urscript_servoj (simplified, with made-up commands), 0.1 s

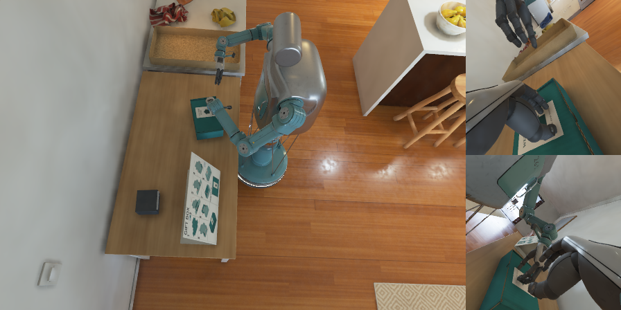R joints -3 54 -7 112 118 -58 -85, 352 -207 202, 21 53 -82, 7 83 55, 46, tips 15 16 124, 21 78 125, 4 77 125. L joints 36 9 -57 92 41 -66 -15, 395 -72 97, 0 -1 -100, -30 95 -1, 33, tips 15 -23 124, 21 -71 126, 4 -71 125. Torso joints 384. Base. Camera 427 874 1544, -9 -40 -91, -100 8 6
right: servoj([-0.0577, 0.9408, -0.1206, 1.9597, 2.0623, -1.0080, -1.4860])
right: rq_move(133)
right: set_thumb([0.015, 0.016, 0.124])
right: set_index([0.021, 0.078, 0.125])
right: set_middle([0.004, 0.077, 0.125])
left: servoj([0.6325, 0.1554, -0.9963, 1.6081, 0.7167, -1.1441, -0.2572])
left: rq_move(166)
left: set_thumb([0.015, -0.023, 0.124])
left: set_index([0.021, -0.071, 0.126])
left: set_middle([0.004, -0.071, 0.125])
set_torso([0.384])
set_base([0.000, 0.000, 0.0000])

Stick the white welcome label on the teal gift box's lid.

right: servoj([-0.0576, 0.9412, -0.1213, 1.9612, 2.0611, -1.0068, -1.4846])
right: rq_move(132)
right: set_middle([0.004, 0.078, 0.125])
left: servoj([0.6026, 0.2497, -0.9435, 1.8091, 0.6862, -1.2281, -0.1356])
left: rq_move(114)
left: set_thumb([0.015, -0.011, 0.124])
left: set_index([0.021, -0.083, 0.125])
left: set_middle([0.004, -0.083, 0.125])
set_base([0.000, 0.000, 0.0001])
